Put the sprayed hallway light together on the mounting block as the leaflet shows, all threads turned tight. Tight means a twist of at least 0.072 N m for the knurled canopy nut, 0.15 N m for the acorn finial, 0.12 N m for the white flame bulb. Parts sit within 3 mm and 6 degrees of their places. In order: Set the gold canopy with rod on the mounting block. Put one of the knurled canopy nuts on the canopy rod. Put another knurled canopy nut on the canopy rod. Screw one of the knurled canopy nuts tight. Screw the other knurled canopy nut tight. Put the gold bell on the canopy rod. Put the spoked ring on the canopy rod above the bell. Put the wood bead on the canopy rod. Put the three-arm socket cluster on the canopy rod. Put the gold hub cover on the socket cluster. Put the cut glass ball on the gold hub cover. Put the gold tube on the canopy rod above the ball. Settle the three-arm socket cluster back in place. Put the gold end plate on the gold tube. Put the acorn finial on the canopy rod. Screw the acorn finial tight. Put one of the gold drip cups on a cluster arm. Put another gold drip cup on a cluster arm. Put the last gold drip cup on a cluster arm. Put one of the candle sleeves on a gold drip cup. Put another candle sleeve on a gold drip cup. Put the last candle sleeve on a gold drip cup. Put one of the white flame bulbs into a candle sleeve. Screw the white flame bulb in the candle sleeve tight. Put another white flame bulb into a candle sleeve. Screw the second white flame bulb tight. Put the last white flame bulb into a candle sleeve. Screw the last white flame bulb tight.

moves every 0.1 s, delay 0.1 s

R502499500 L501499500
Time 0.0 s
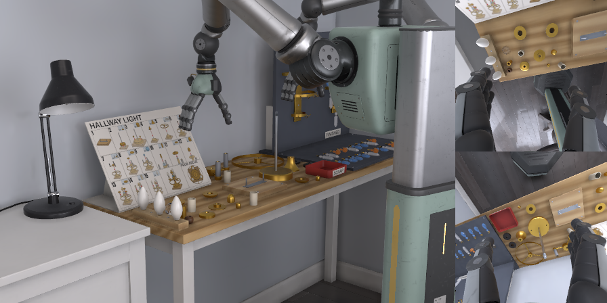C513 R567574808500600499415500447126t500425645i523574647m500574647r477574647e640482798 L485584731501600499585500553126t500576645i523426647m500426647r477426647e492477663

Ri500503499r500503499
Ri500511495r500511495 L502499499
R501500499i500517491r500517491
Ri500519489r500519489
Ri500516489r500516489
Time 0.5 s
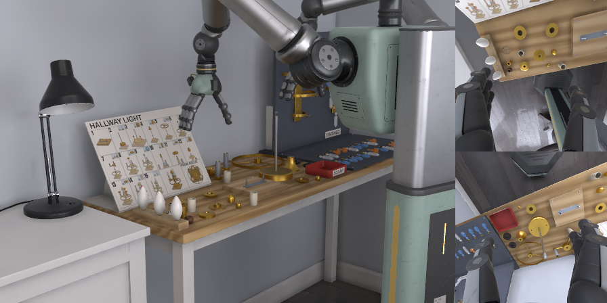C513 R567574808500600499415500447126t500425645i523589639m500574647r477589639e640482798 L485584731501600499585499553126t500576645i523426647m500426647r477426647e492477663

Ri500512491r500512491
Ri500508493r500508493
Ri500505496r500505496
hold
R502498499t500504500m500496500
Rt500507500m500493500
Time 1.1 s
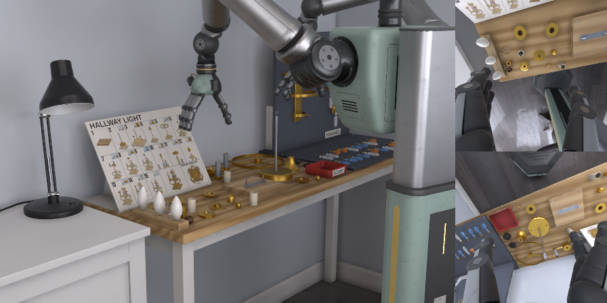C513 R567574808500600499415500447126t500425645i523603629m500573647r477603629e640482798 L485584731501600499585499553126t500576645i523426647m500426647r477426647e492477663

R501498500t500510500m500491500
R501498500t500511500m500490500
Rt500509500m500490500
Rt500508499m500489499
Rt500506499m500489499
